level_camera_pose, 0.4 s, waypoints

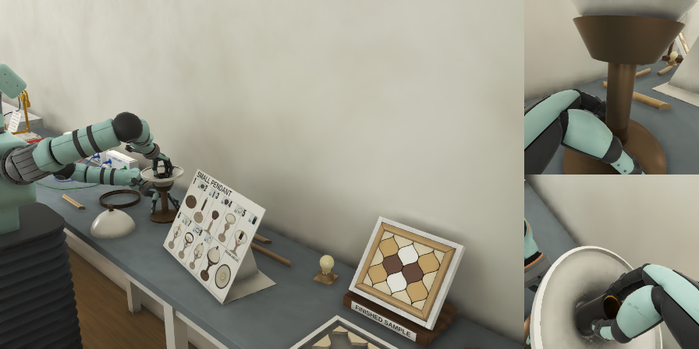R -388 671 1785, 0 100 0, 61 0 79, 30, tips 12 19 104, 18 61 105, 3 62 105. L -386 818 1784, 25 64 -73, -96 9 -25, 81, tips 15 9 102, 18 -89 104, 3 -90 105. Base. Camera 845, 0 35 94, 100 0 0
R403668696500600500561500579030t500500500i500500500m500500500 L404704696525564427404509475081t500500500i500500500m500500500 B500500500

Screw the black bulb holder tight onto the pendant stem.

R404668697501600500600499504015t505537483i498476491m500486495 L403706696524564427403508475072t495497500m496508501
